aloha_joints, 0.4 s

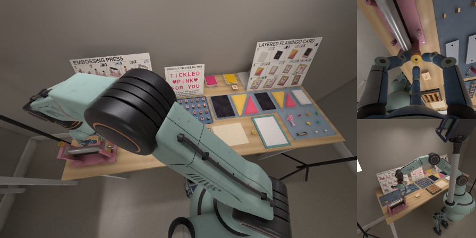R joints -61 44 71 -8 62 114, 284 538 147, -1 0 -100, 64 -77 -1, 29, tips 0 -22 146, 19 11 146, -21 11 147. Torso joints 267. Base. Camera 37 201 694, 47 -7 -88, -14 -99 0
[-1.063, 0.765, 1.234, -0.131, 1.086, 1.997, 0.20, 0.000, -0.022, 0.146, 0.019, 0.011, 0.146, -0.021, 0.011, 0.147, 0.267, 0.000, 0.000, 0.000]

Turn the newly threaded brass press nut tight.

[-1.064, 0.762, 1.238, -0.132, 1.084, 1.103, 0.22, 0.000, -0.024, 0.146, 0.020, 0.012, 0.147, -0.021, 0.011, 0.147, 0.267, 0.000, 0.000, 0.000]
